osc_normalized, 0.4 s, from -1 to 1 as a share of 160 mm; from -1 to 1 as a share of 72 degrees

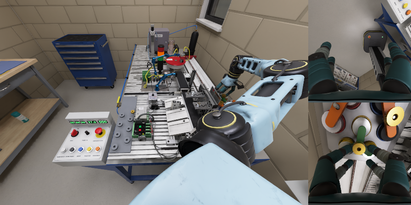R 147 -766 109, 0 0 -100, 56 83 0, 30, tips 19 -23 131, 19 24 131, -19 23 131, -19 -23 131. L 379 300 305, 0 0 -100, 0 -100 0, 112, tips 19 66 131, 19 -66 131, -19 -66 131, -19 66 131. Base. Head -46 46. Camera 108 -59 571, 49 -50 -72, -72 -70 0

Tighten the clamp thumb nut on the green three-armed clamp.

[-0.007, 0.099, -0.001, 0.000, 0.002, 0.700, 0.46, 0.000, 0.000, 0.000, 0.000, 0.000, 0.000, 0.000, 0.000, 0.000, 0.000, 0.000, 0.000, 0.000, 0.000, 0.000, 0.000, 0.000, 0.000, -1.00, 0.000, 0.000, 0.000, 0.000, 0.000, 0.000, 0.000, 0.000, 0.000, 0.000, 0.000, 0.000, 0.000, 0.000, 0.000, 0.000, 0.000]
